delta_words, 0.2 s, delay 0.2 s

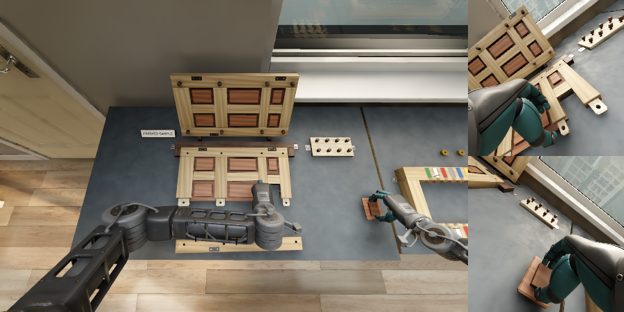R 522 754 88, 0 100 2, -4 -2 100, 43, tips 15 17 124, 23 75 125, 6 75 125, -10 41 57. L 101 722 118, 0 100 1, 1 1 -100, 43, tips 15 -18 124, 23 -76 126, 7 -76 125, -10 -40 66. Base. Head 0 69. Camera 785, 0 93 36, 100 0 0

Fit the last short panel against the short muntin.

R left 1 down 2 near 1 tipaway 0 close 15t501513498i499492499m500494499r500500500 L left 56 down 1 near 87 tipaway 0 close 1t500500500i500501500m500500500r500500500 B500500500 E500500
